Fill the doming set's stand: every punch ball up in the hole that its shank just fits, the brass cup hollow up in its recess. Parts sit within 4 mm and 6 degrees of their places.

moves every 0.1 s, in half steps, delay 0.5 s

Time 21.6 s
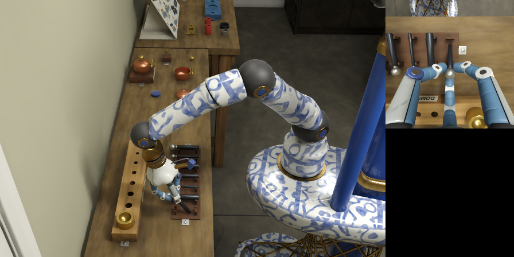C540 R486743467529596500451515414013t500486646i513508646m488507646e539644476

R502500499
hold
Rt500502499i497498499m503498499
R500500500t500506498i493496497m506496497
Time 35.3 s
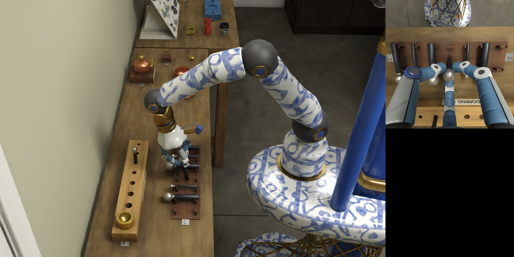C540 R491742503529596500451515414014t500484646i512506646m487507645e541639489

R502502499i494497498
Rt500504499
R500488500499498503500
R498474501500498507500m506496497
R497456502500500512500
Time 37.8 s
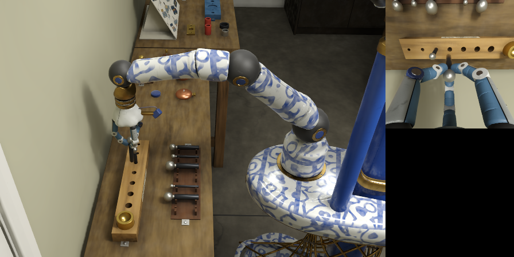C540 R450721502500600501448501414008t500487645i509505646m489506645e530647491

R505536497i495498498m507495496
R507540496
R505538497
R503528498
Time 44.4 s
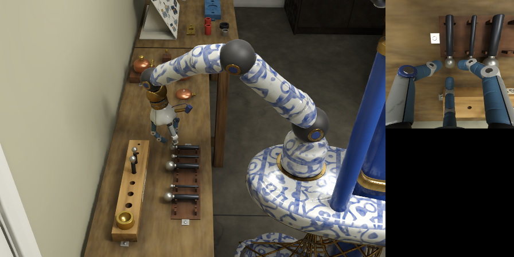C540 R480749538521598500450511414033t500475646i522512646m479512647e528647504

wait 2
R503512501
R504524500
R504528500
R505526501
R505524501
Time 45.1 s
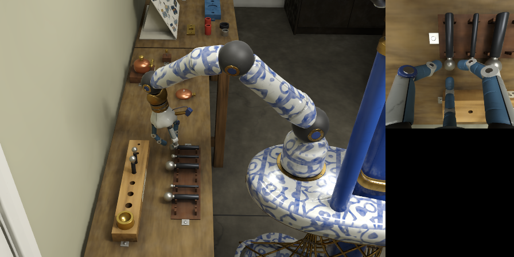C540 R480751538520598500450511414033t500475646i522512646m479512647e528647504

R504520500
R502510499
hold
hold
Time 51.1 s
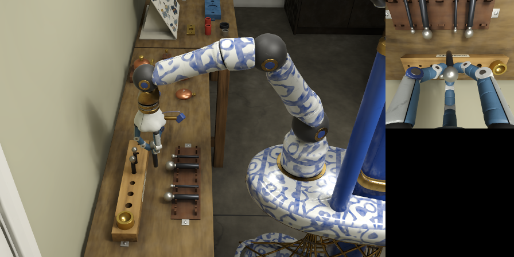C540 R466719493500600502448501414009t500486645i513508645m492505644e546635489

R482500501
R487500501
R492498502
hold
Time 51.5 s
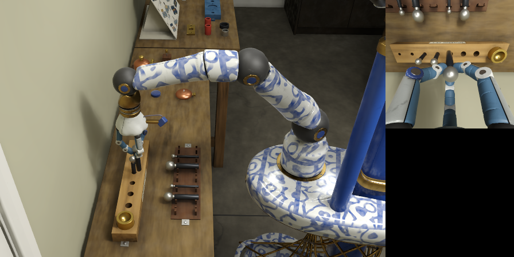C540 R454719491500600502448501414009t500486645i513507645m492505644e535643486

hold
R500498500
hold
hold
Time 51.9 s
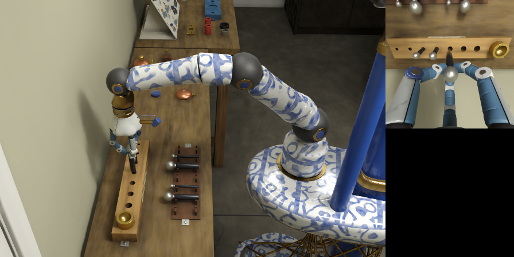C540 R450720490500600501448501414009t500486645i513507645m492505644e531647487

Ri494492496m503499499
hold
R500500500
R500512500
R499526498
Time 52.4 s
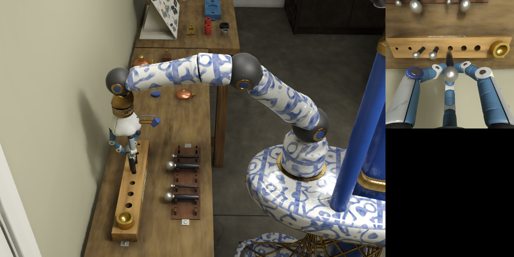C540 R450720491499600501448501414009t500486645i513507645m492505644e531647487

R496538498
R495544496
R498542497
R499534498
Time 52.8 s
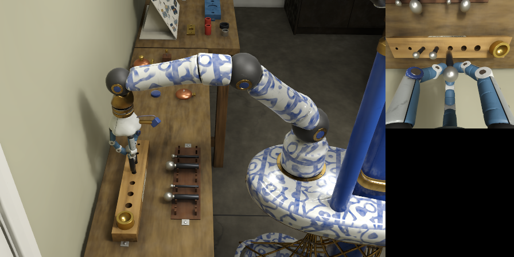C540 R450721491499600501448501414009t500486645i513507646m492505644e531647487

R500524500
R500516500
R500514500
R502512499
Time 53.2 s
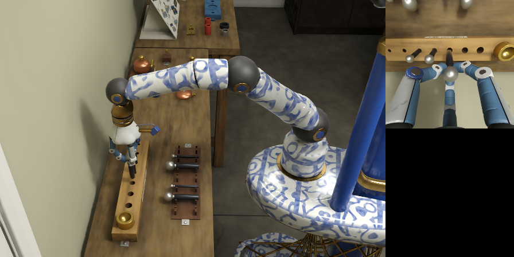C540 R449728490500600502448501414009t500486645i513507646m492505644e530649486

R503512501
hold
hold
R500512500
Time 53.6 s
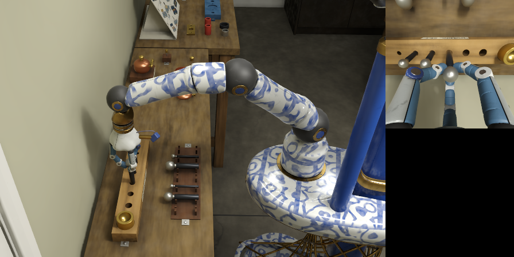C540 R449733490499600501449501414009t500486645i513507645m492505644e528651486

R500510500
R500498500
R501484502
R501468502
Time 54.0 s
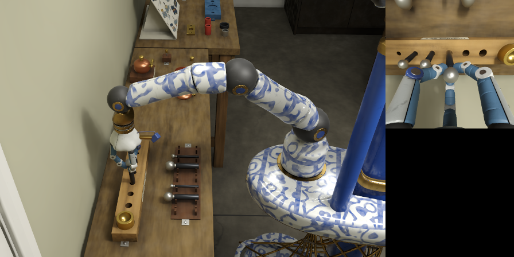C540 R449733490499600501449501414008t500487645i513507645m493505644e528651486

R504452502498500501500
R504448502e512488500
R504452502t501504498i494493496m501498498
R503462501
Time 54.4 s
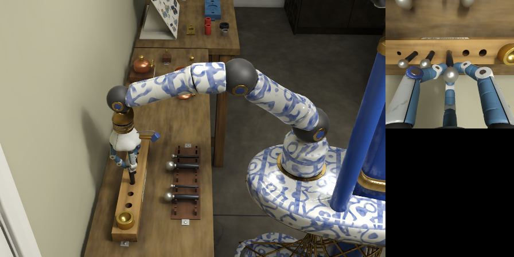C540 R449733490500600501449501414009t500486645i513507645m493505644e529650486

R502472503
R501486502
R500494500
hold
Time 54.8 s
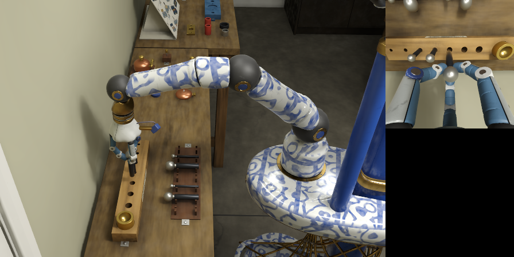C540 R450723490499600501449500414009t500486645i513507645m493505644e531648486

hold
hold
R500514500
R499532498
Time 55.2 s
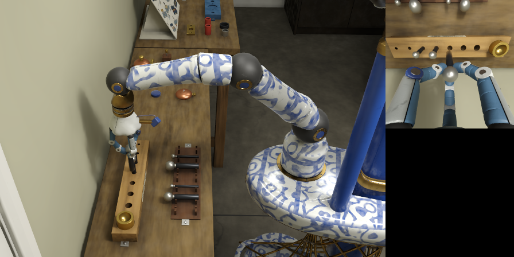C540 R450719490499600501449500414009t500486645i513507645m492504644e531647487

R498544497t501505498i493493496m502500500
R498548497
R499540498
R500528500
R500512500
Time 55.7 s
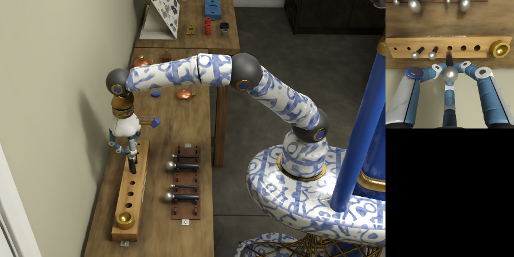C540 R450721490499600501449500414009t500486645i513507645m492504644e531648487

hold
hold
R501498502
hold
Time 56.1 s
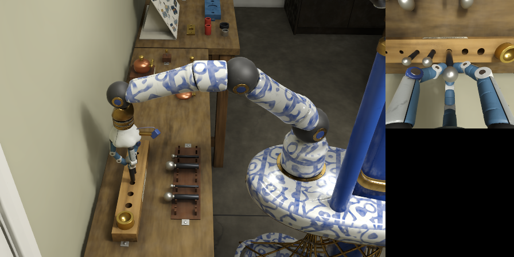C540 R449731490499600501449500414009t500486645i513507646m492505644e529650486

hold
R500504500
R500510500
R500514500t501505498i494493496m502499498
R500514500
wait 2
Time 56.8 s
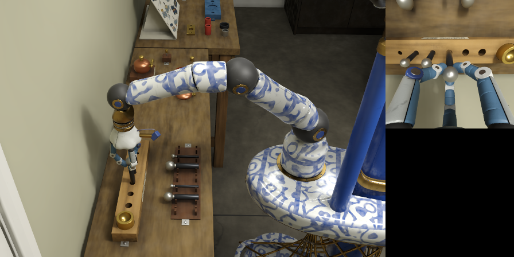C540 R449732490499600501449500414009t500486645i513507646m492505644e529650486

R500498500
R500484500
R501468502
R504454502
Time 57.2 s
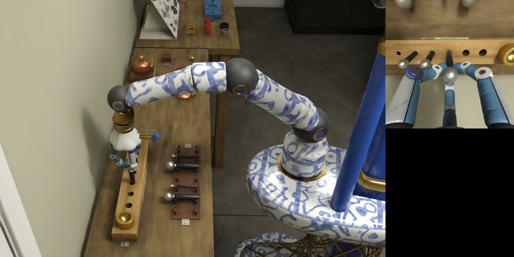C540 R449733490499600501449500414009t500486645i512507645m492505644e528651486

R504448502
R504450502
R504460502
R504472502
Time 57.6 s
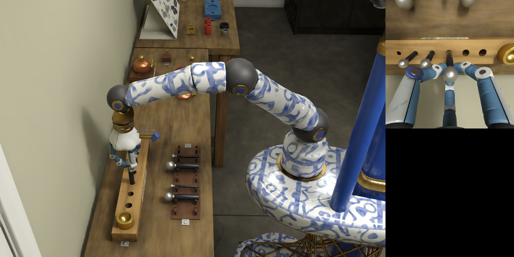C540 R449732490499600501449500414009t500486645i513507645m492505644e529650486

R501486502
hold
hold
hold
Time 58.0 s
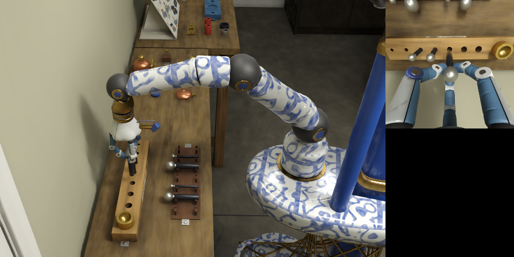C540 R450722490499600501448500414009t500486645i513507645m492505644e531647487

hold
R499514498
R498532497e494508490
R498546497e493512488
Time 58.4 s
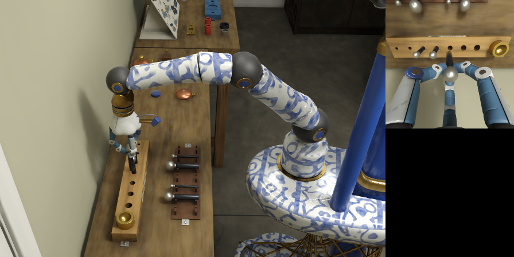C540 R450719491499600501448500414009t500486645i513507645m492505644e531647488

R498548497e490512492
R499540498e493510495
R500528500e494506497
R500512500
hold
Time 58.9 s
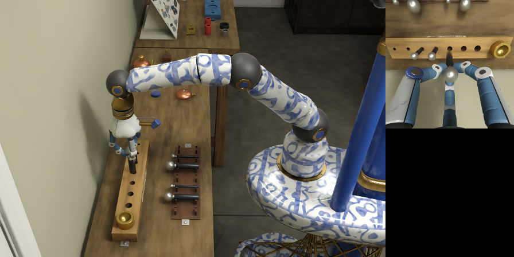C540 R450723490499600501448500414009t500486645i513507645m492505644e531648487

hold
hold
hold
R502506499
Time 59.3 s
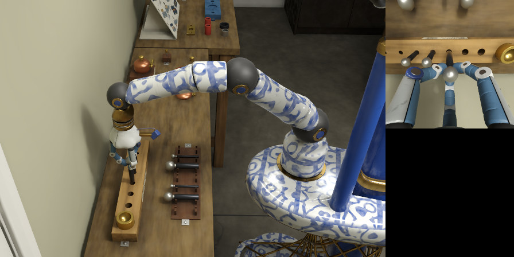C540 R449731490499600501449500414009t500486645i513507645m492505644e529650486

R500512500
R500514500
R500512500
hold
hold
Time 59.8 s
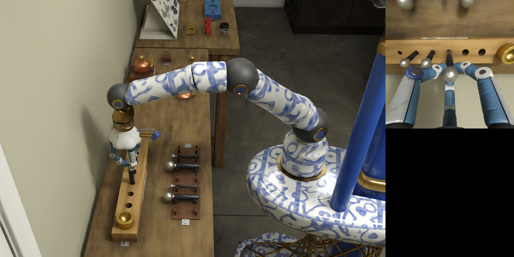C540 R449732490499600501449500414009t500486645i513507645m492505644e529650485

hold
R502506503496498500500
R501514506494498501500
R501520506496500500500
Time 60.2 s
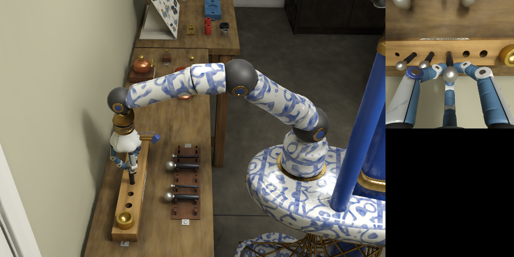C540 R449735490499600501449500414009t500486645i513507645m492505644e528651485

R501522502
R502520499
R500512500
R500504500
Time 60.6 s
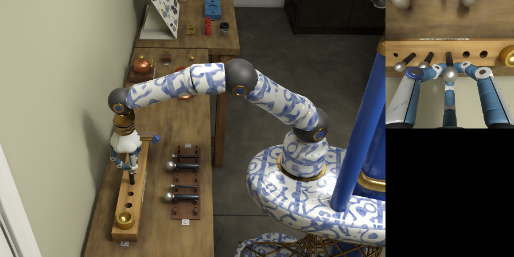C540 R449737490499600498449498414009t500486645i513507645m492505644e528651486

R500500500
hold
hold
Rt500502499i497496498m501499500
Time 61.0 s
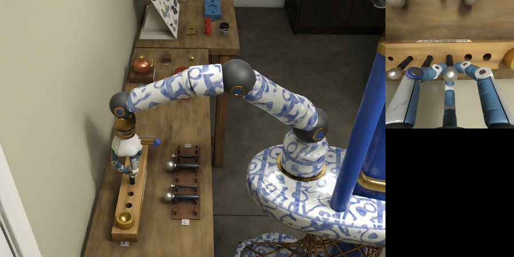C540 R449741491499600498449498414009t500486645i513507645m492505644e527652486

Rt500499500i499500500m500501500
Ri501500500m499501500
Rt500498500i502501500m498501500
Rt500498500i503501500m498501500
Rt500497500i503501500m497501500
Rt500493500i507504500m492505501
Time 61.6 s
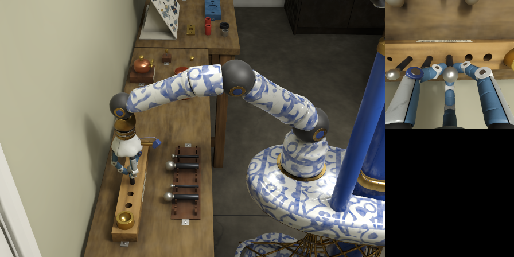C540 R449741491499600498449498414010t500486646i513507646m492505644e527652486

Rt500493501i505503501m491505502
Ri504503501m492505502
Ri502501501m495503502
Rt500499500m497502501
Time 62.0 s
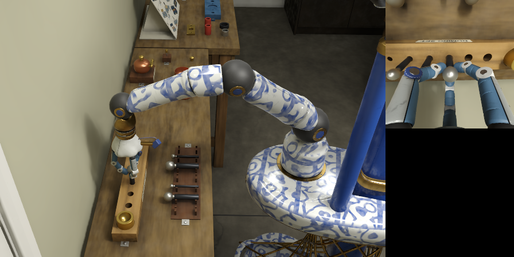C540 R449741490499600498449498414014t500483646i515509646m490506644e527652486

Rt500499500
hold
Rm499500500
hold
